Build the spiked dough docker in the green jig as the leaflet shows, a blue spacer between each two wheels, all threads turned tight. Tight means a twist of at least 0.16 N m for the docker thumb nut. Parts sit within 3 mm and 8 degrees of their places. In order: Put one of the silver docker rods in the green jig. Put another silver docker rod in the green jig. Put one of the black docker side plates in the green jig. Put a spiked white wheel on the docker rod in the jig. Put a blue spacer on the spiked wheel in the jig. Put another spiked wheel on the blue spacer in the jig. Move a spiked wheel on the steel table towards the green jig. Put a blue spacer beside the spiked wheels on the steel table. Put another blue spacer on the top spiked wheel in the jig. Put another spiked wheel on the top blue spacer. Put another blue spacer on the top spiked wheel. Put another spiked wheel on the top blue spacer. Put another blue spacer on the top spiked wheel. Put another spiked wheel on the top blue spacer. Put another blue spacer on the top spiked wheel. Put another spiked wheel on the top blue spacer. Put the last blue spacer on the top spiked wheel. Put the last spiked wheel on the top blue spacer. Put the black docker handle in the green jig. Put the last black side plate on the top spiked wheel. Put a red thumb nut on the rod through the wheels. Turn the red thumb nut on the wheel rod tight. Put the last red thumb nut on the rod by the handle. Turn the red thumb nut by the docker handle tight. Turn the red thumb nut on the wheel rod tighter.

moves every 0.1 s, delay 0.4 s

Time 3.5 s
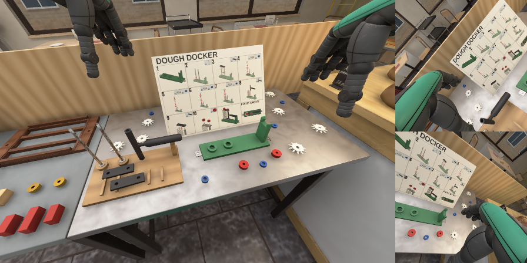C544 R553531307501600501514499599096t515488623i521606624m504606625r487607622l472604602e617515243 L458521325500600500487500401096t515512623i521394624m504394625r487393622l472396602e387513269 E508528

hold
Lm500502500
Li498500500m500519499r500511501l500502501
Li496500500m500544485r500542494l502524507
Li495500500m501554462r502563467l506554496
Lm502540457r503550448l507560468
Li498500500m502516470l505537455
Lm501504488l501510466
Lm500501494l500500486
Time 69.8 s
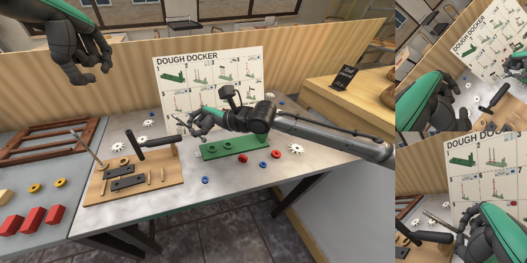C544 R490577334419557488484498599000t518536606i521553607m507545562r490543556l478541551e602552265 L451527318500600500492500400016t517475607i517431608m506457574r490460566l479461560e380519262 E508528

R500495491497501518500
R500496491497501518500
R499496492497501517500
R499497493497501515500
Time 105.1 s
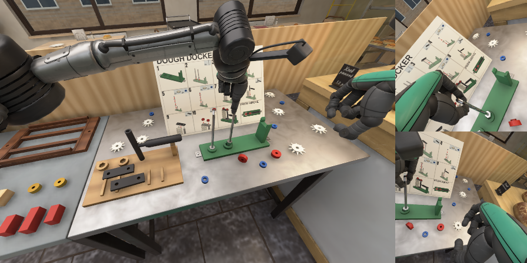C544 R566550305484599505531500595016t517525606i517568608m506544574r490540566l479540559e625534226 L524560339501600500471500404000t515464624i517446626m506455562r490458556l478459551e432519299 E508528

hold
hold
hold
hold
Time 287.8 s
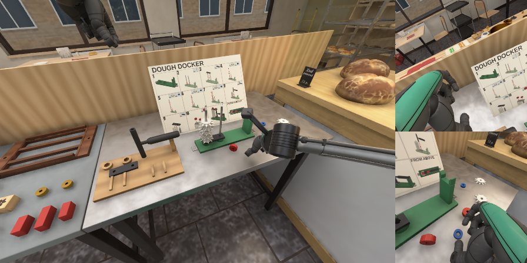C540 R545597342471591530571500570019t517523606i517570608m507543574r490540566l478540560e608540258 L447515358524597509535500406030t515484607i516422608m507457574r490460566l479461559e393513277 E510524

R502518507
R501515503
R501509500
hold
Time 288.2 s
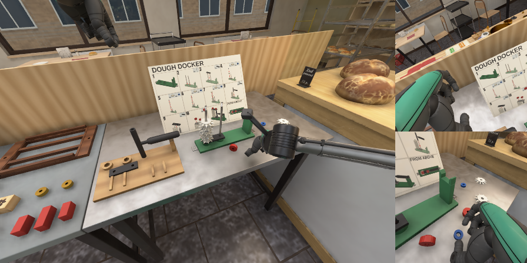C540 R546600344471591530571500570019t517523606i517570608m507543574r490540566l478540560e607541259 L447515358524597509535500406030t515484607i516422608m507457574r490460566l479461559e393513277 E510524

hold
hold
Rt501502500i501497499
Rt501508501i501491500
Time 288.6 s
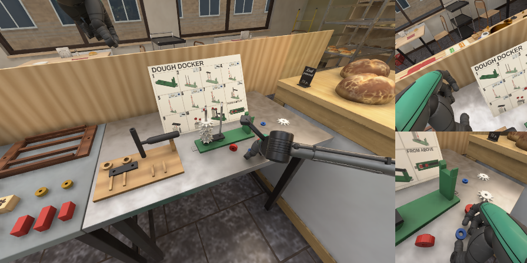C540 R546605345471591530571500570019t517523606i517570608m507543574r490540566l478540560e607543259 L447515358524597509535500406030t515484607i516422608m507457574r490460566l479461559e393513277 E510524

Rt501509501i501493500
Rt500502499i500498499r500500499l500500499
Rt500497500i500498500r500499500l500499500
Rt499496499i500497499r500500499
Rt500501499i501495499m500500497r500501498l501500498
Rt500502500i500498500m499500501r500501500l501500500
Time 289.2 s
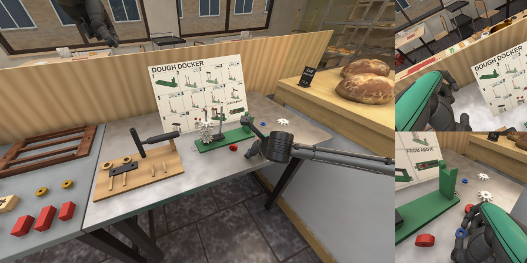C540 R546605345471591530571500570008t518530607i518564608m507543574r490540566l478540559e607543259 L447515358524597509535500406030t516484607i516422608m507457574r490460566l479461559e393513277 E510524

Rt500504501i500498501r500500501
Rt500501500i500499500m500500502
Rt501503498i501496498m500500498r500500498l500501499
Rt501504497i501495497m500500497r500500497l500500497
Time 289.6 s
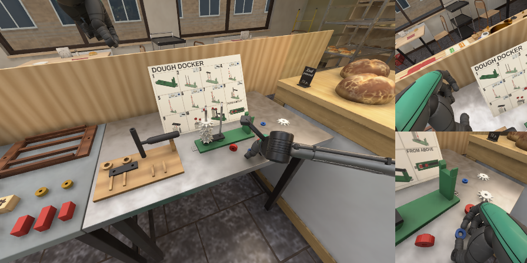C540 R546605345471591530571500570009t517528606i518560607m507543572r490541564l479539558e607543259 L447515358524597509535500406030t516484607i516422608m507457574r490460566l479461559e393513277 E510524

R500499500t500504498m500500497r500500497l501500497
R499490500m500500497r500500497l501500497
R497479501m500500497r500500497e501489501
R491468503m500500497r500500497l500500498e497485505
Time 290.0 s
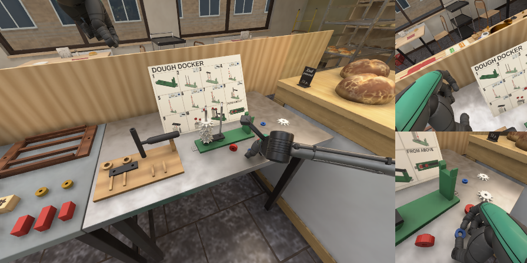C540 R546604345471591530571500570008t518530607i518561608m506543572r490541564l479539558e607543259 L447515358524597509535500406030t515484607i516422608m507457574r490460566l479461559e393513277 E510524

R483463504m500500497r500500497l500500498e493485509
R475457506e487483514
R471454507m500500497r500501497l500501498e483482517
R470452508e480480517
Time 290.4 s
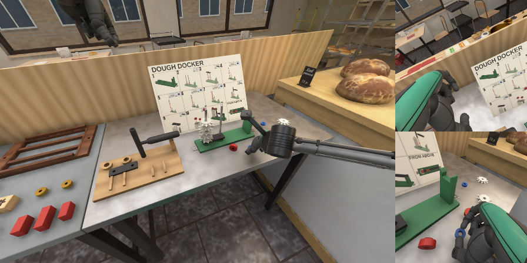C540 R545597345470591530571500570007t517530607i518561608m506543568r490540560l479539555e607539260 L447515358524597509535500406030t516484607i516422608m507457574r490460566l479461559e393513277 E510524

R471453508e478480517
R470452508m500501498r500501499l500501499e476479516
R470453507e473480516
R469452508500499500500e472479514
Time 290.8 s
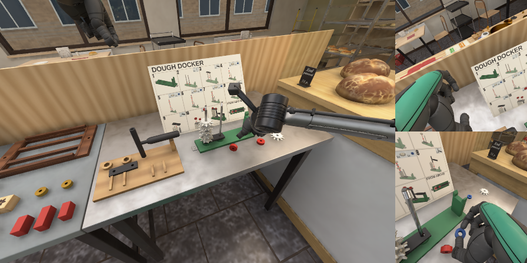C540 R533578348470591530571500570007t517530607i518561608m506543565r490541557l479540552e600532267 L447515358524597509535500406030t516484607i516422608m507457574r490460566l479461559e393513277 E510524

R468458508m500501499r499501499l500501499e470481513
R463477509e466487514
R461498510
R470513508
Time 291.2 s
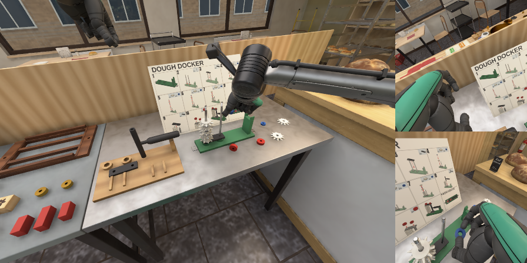C540 R521558351470591530571500570008t517530607i518561608m506544563r490542556l478541551e589523273 L447515358524597509535500406030t515484607i516422608m507457574r490460566l479461559e393513277 E510524

R483516504
R493512501
hold
hold
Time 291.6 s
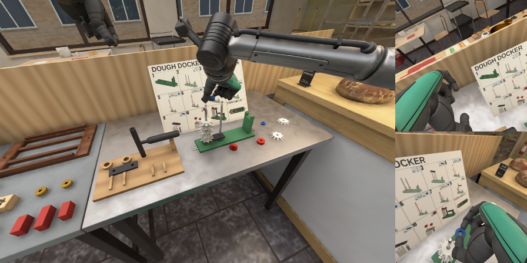C540 R506554355470591529571500571008t517530607i518561608m506545562r490542556l478542550e575520279 L447515358524597509535500406030t515484607i516422608m507457574r490460566l479461559e393513277 E510524

hold
hold
R501500499
R502501499
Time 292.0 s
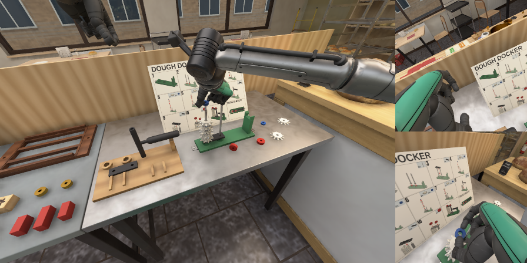C540 R504557355470591530571500571008t517530607i518561608m506545562r490542556l478542550e574522280 L447514358524597509535500406030t516484607i516422608m507457574r490460566l479461559e393513277 E510524

R501503499
R500504500
R500505500
R500505500
R500503499
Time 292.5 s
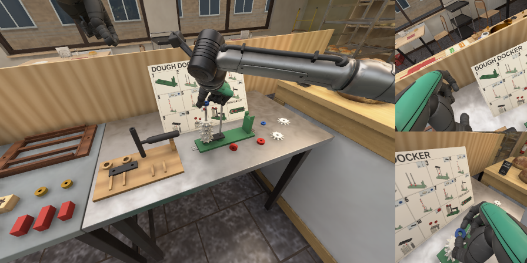C540 R504558355470591530571500571008t517530607i518561608m506545562r490542556l478542550e574522279 L447515358524597509535500406030t516484607i516422608m507457574r490460566l479461559e393513277 E510524

R500501499
hold
hold
R500514500
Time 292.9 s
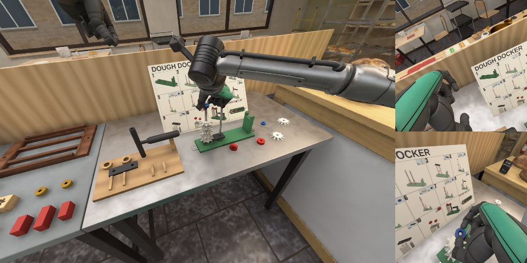C540 R504560355470591530571500571008t517530607i518561608m506545562r490542556l478542550e574523280 L447515358524597509535500406030t516484607i516422608m507457574r490460566l479461559e393513277 E510524

R500528500e501510501
R500532500e501511501
R501525500
R501514499
R500504499
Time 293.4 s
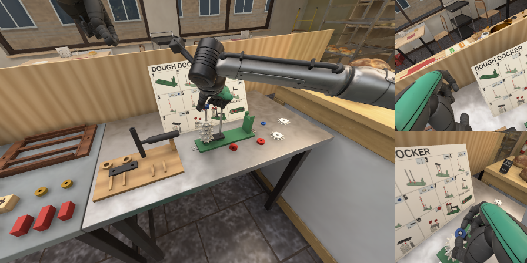C540 R504564355470591530571500571008t517530607i518561608m506545562r490542556l478542550e574526280 L447515358524597509535500406030t516484607i516422608m507457574r490460566l479461559e393513277 E510524

hold
hold
hold
hold
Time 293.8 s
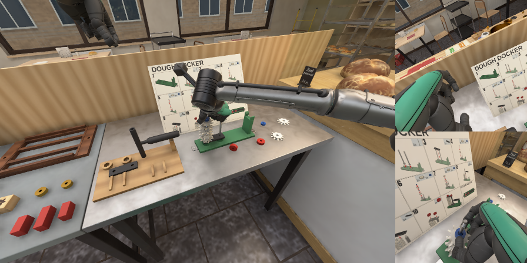C540 R505573355470591530571500571008t517530607i518561608m506545562r490542556l478542550e575529280 L447515358524597509535500406030t515484607i516422608m507457574r490460566l479461559e393513277 E510524

Rt500502498i501497499
Rt501500500i500499500
Rt500499500i500501500
Rt500498500i500502500
Rt499497500i499503500
Rt499493501i499508500m500499505r500500503l500498504
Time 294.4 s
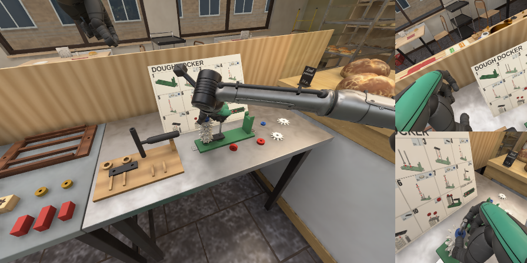C540 R504573355470591530571500571008t518530607i518561608m506545562r490542556l478542550e575529280 L447515358524597509535500406030t515484607i516422608m507457574r490460566l479461559e393513277 E510524

Rt498489500i498513499m500498507r500499503l500499503
Rt498490500i499512499m500499508r500498507l501498505
Ri499508500m500500506r500500504l501499502
Rt500497500m500500504r500500503l500500502
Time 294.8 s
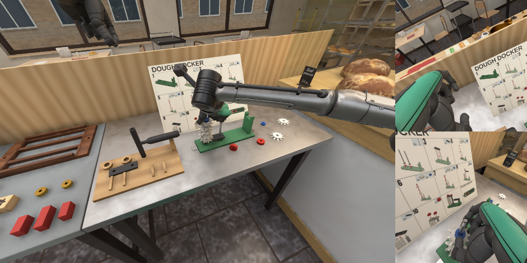C540 R504573355470591530571500571012t517528607i518564608m506545563r490542556l478542551e575529280 L447515358524597509535500406030t515484607i516422608m507457574r490460566l479461559e393513277 E510524

Rm500500503r500500502l500500502
Rr500500502
Rr500500502
Rr500500502l501500502
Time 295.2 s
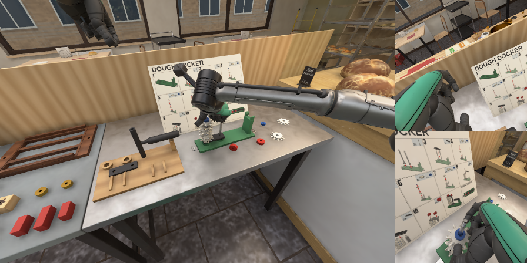C540 R504573355470591530571500571029t515517607i516577607m506544572r490541562l478540556e575529280 L447515358524597509535500406030t516484607i516422608m507457574r490460566l479461559e393513277 E510524

R500499500
Rr500499501
R500493501r500499501
R499484503
R497474509
R496468518
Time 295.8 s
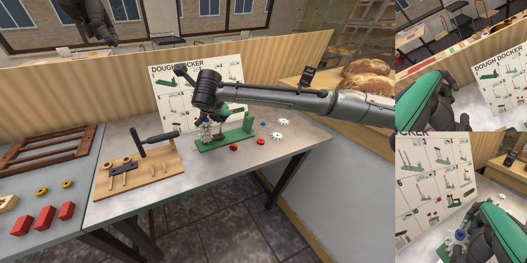C540 R504573355470591530571500571030t516516607i516578608m506544574r490541566l479540559e575529280 L447515358524597509535500406030t515484607i516422608m507457574r490460566l479461559e393513277 E510524

R505466521e491485500
R524468518e508486495
R541472515501499501500e524491491
R550477513e530495489
